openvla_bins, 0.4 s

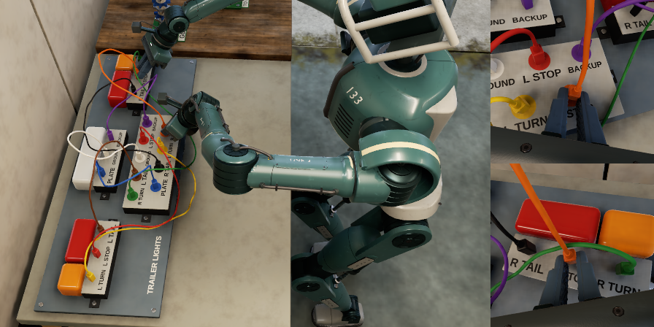R -315 -273 1570, -59 61 52, -36 -78 51, 12. L -215 -96 1450, -55 20 81, 47 -73 50, 12. Base. Camera 1214, 0 -57 -83

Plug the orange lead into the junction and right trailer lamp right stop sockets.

128 133 136 128 129 127 0 128 134 137 127 130 126 0 128 128 128
